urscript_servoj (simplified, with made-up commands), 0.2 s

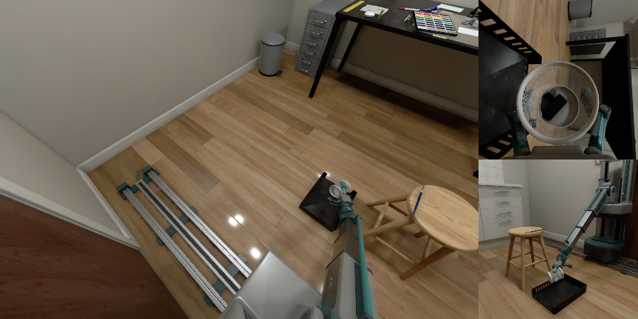R joints 2 48 181 181 123 -41 -47, 843 93 170, 82 52 -24, 23 9 97, 78. Torso joints 289. Base. Camera 9 217 1268, 43 38 -82, 66 -75 0
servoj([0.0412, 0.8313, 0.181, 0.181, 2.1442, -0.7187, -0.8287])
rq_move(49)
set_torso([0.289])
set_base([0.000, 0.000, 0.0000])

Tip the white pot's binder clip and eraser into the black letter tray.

servoj([0.0328, 0.7977, 0.189, 0.189, 2.3197, -0.7146, -1.1417])
rq_move(70)
